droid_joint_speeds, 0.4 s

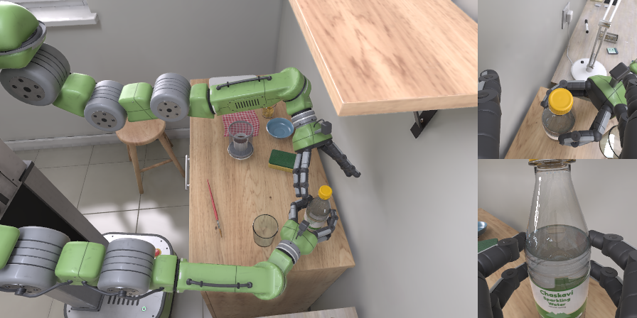R joints -3 39 24 15 107 -60 6, 790 35 120, 58 81 -12, 81 -58 0, 55, tips 18 -35 146, 18 36 147, -18 38 147, -18 -34 147. L joints 4 52 35 16 81 -93 51, 786 46 248, 38 -76 -53, -89 -45 0, 126, tips 18 76 147, 18 -71 150, -18 -74 147, -18 74 147. Torso joints 693. Camera 591 -349 852, -3 60 -80, 100 5 0

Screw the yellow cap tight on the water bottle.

[0.01, -0.01, -0.02, 0.03, 0.00, -0.01, 0.00, 0.45, 0.000, -0.026, 0.000, 0.000, 0.026, 0.001, 0.000, 0.025, 0.001, 0.000, -0.027, 0.001, 0.13, -0.14, 0.31, 0.08, 0.16, -0.34, 0.27, 0.00, 0.000, 0.000, 0.000, 0.000, 0.003, -0.002, 0.000, 0.000, 0.000, 0.000, 0.000, 0.000, 0.005]
